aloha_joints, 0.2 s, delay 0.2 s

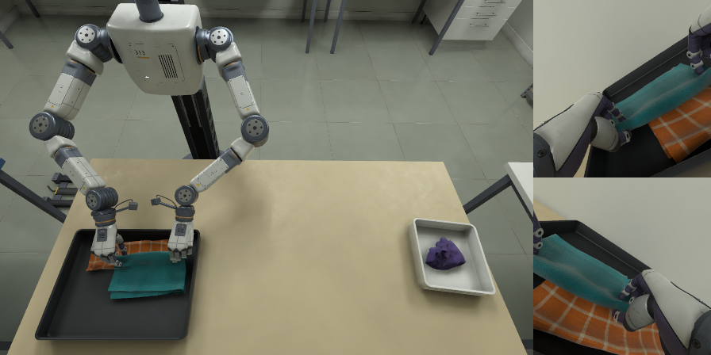R joints 62 25 -82 70 21 -42 72, 731 -104 40, 25 12 -96, 97 0 26, 11, tips 15 28 124, 15 65 125, 6 43 71, -10 41 63, -22 39 59. L joints 64 26 -90 75 7 -44 90, 721 86 39, 36 -12 -92, -93 0 -37, 5, tips 15 -33 124, 15 -62 125, 6 -44 69, -10 -40 62, -21 -40 56. Torso joints 720. Base. Camera 1000 383 992, -54 1 -84, 0 100 2
[1.109, 0.445, -1.572, 1.301, 0.119, -0.761, 1.571, 0.06, 0.015, -0.033, 0.124, 0.015, -0.062, 0.125, 0.006, -0.044, 0.069, -0.010, -0.040, 0.062, -0.021, -0.040, 0.056, 1.088, 0.442, -1.438, 1.225, 0.369, -0.739, 1.265, 0.11, 0.015, 0.028, 0.124, 0.015, 0.065, 0.125, 0.006, 0.043, 0.071, -0.010, 0.041, 0.063, -0.022, 0.039, 0.059, 0.720, 0.000, 0.000, 0.000]

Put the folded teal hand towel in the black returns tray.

[1.119, 0.449, -1.577, 1.311, 0.160, -0.769, 1.548, 0.16, 0.015, -0.026, 0.125, 0.015, -0.068, 0.125, 0.006, -0.043, 0.074, -0.010, -0.040, 0.066, -0.021, -0.040, 0.058, 1.127, 0.416, -1.453, 1.165, 0.515, -0.747, 1.166, 0.22, 0.015, 0.021, 0.124, 0.015, 0.072, 0.125, 0.006, 0.043, 0.074, -0.010, 0.041, 0.066, -0.021, 0.039, 0.059, 0.720, 0.000, 0.000, 0.000]
